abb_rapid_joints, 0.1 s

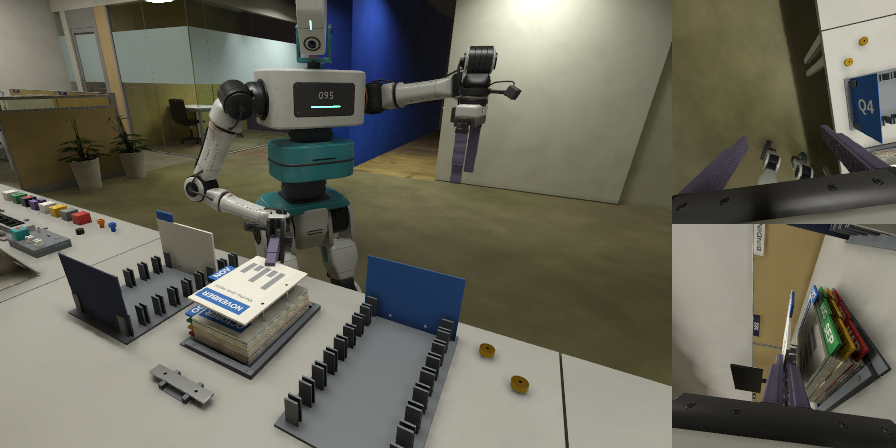R joints -23 23 -33 112 -88 -64 8, 414 -286 106, 90 -43 -3, -5 -4 -100, 4. L joints 101 36 -88 83 -82 100 -103, 520 200 301, 0 0 -100, 49 -87 0, 128. Torso joints 384. Base. Camera 1130 -510 512, -81 45 -38, 48 87 1
T_ROB_R: MoveAbsJ [-23.2,23.4,-33.0,111.8,-88.0,-64.2,7.7], vmax, fine, tool0;
T_ROB_R: g_MoveTo 4.1;
T_ROB_L: MoveAbsJ [100.6,35.9,-87.6,83.2,-82.4,99.5,-102.7], vmax, fine, tool0;
T_ROB_L: g_MoveTo 128.0;
Set_torso [384.2];
Set_base [0.0,0.0,0.0];

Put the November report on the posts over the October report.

T_ROB_R: MoveAbsJ [-22.9,23.3,-33.3,110.4,-89.0,-64.4,8.9], vmax, fine, tool0;
T_ROB_R: g_MoveTo 0.1;
Set_base [-0.1,0.0,0.0];
